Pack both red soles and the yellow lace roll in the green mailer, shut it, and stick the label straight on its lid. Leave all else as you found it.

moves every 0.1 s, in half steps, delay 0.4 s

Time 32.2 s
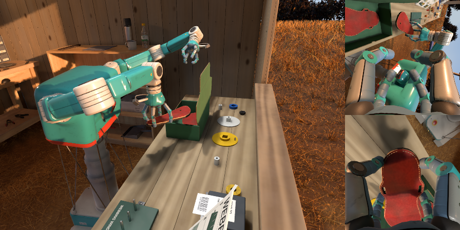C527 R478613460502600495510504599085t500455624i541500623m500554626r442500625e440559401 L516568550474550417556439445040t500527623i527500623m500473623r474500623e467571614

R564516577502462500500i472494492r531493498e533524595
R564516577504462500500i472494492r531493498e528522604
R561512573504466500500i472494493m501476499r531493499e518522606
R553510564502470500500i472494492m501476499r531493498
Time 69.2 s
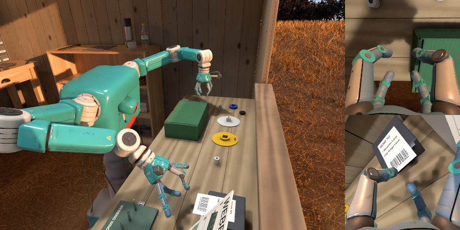C527 R499626365572566477437575520026t500480623i596500608m500520623r404500609e397565361 L537619549500600500545500411047t500530623i531500623m500470623r469500623e497572610

R527502492500500500500
R525496494t500502500m500498500
R516490495t500505500m500495500
R504486498m500495500
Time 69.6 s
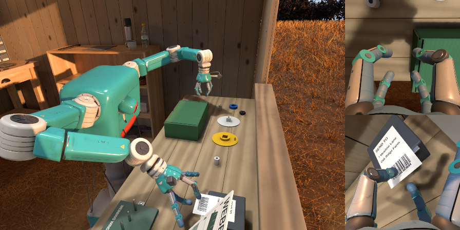C527 R507632363572565476438576521026t500480623i596500608m500520623r404500609e405569359 L537619549500600500545500411047t500530623i531500623m500470623r469500623e497572610

R496484500t500505500m500495500
Rt500505500m500495500
R496492500t500505500m500495500
Rt500505500m500494500
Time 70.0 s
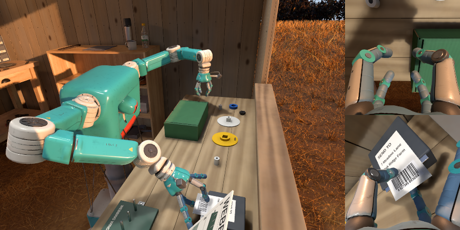C527 R512632362572566476438576521020t500483623i596500608m500517623r404500609e408569359 L537619549500600500545500411047t500530623i531500623m500470623r469500623e497572610

R498494500t500505500m500494500
R498494502t500505500m500494500
R500494500t500505500m500494499
R502494500t500501499m500497498
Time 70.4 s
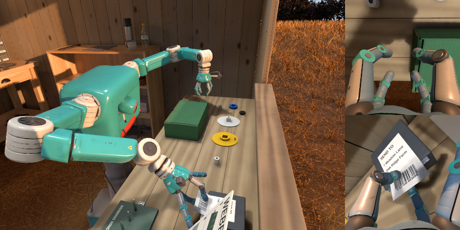C527 R511630361572565476438576521009t500489623i596500608m500512624r404500609e407569359 L537619549500600500545500411047t500530623i531500623m500470623r469500623e497572610

R500494500t500501499i498500501m500497498r501500501
Ri498500502r502500502
R498496500i498500502m500497499
hold
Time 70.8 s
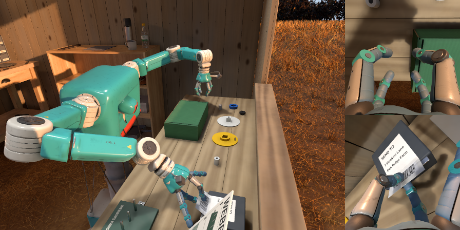C527 R511629361572565476438576521000t500494624i596500608m500506624r404500609e407569359 L537619549500600500545500411047t500530623i531500623m500470623r469500623e497572610

R498496500i499500501
R502484500
R506466498
R506456496
